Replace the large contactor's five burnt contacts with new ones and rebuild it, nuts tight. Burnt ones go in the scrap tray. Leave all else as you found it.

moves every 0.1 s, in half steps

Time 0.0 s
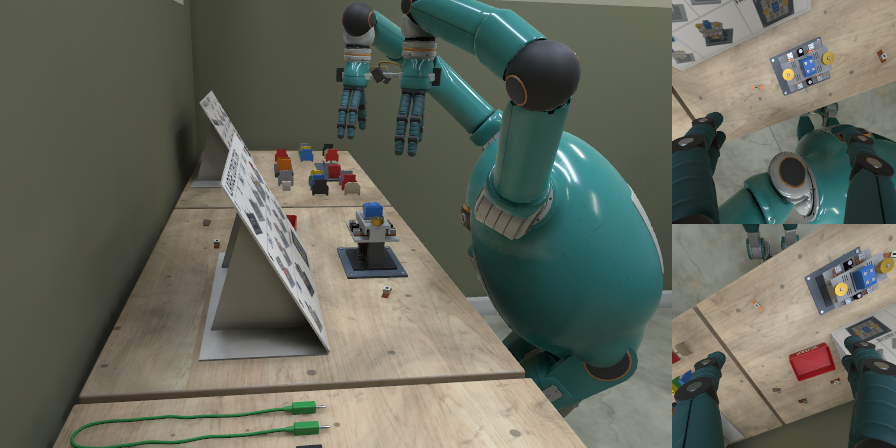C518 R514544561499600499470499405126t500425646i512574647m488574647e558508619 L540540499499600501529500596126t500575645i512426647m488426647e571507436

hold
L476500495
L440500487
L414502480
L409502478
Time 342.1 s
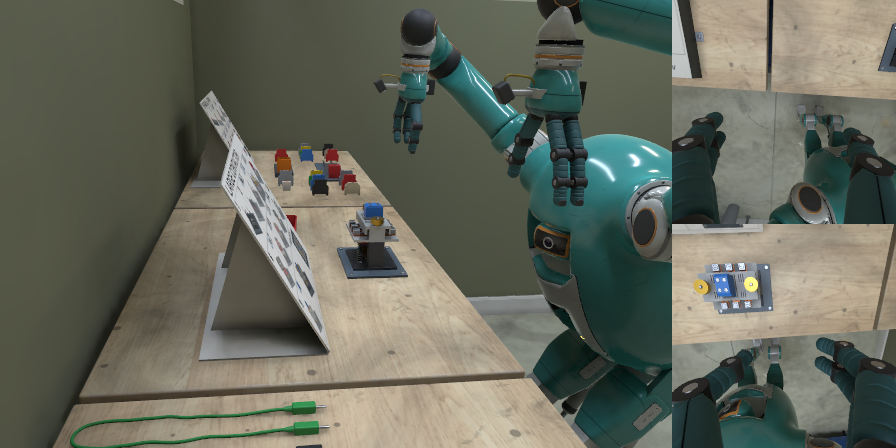C518 R544548544497600506487494599069t500456645i512543647m488542647e571507606 L573541430499600500485500599126t500575645i512426647m488426647e640506406

R556522582e520544586
R534516551e511530551
hold
hold
R500500497
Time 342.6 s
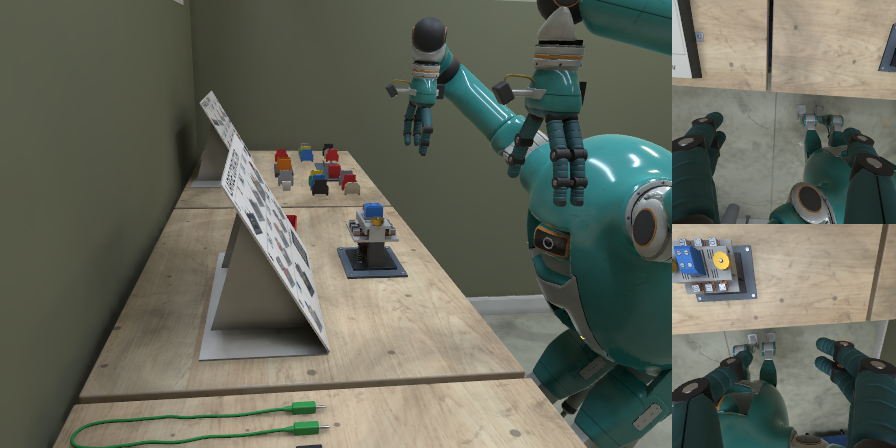C518 R550551553498600506488494599069t500456645i512543647m488542647e574513618 L573540430499600500485500599126t500575645i512426647m488426647e640506406

hold
hold
hold
hold
hold
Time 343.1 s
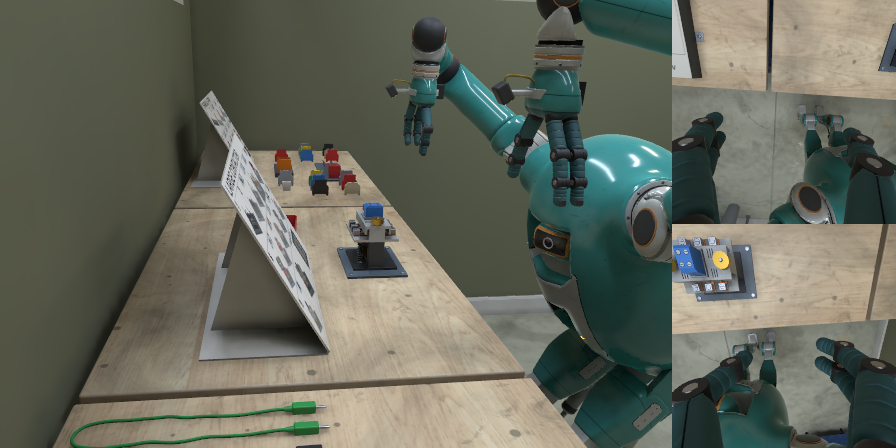C518 R550551553498600506488494599069t500456645i512543647m488542647e574513618 L573540430499600500485500599126t500575645i512426647m488426647e640506406

hold
hold
hold
hold
hold
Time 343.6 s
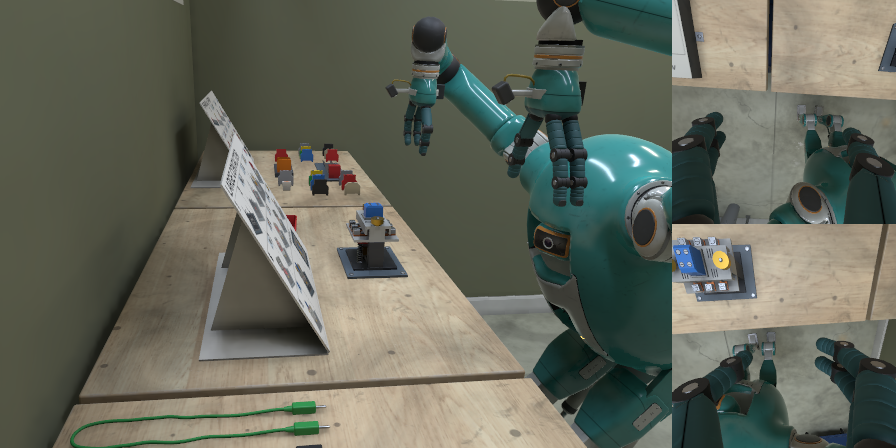C518 R550551553498600506488494599069t500456645i512543647m488542647e574513618 L573540430499600500485500599126t500575645i512426647m488426647e640506406

done
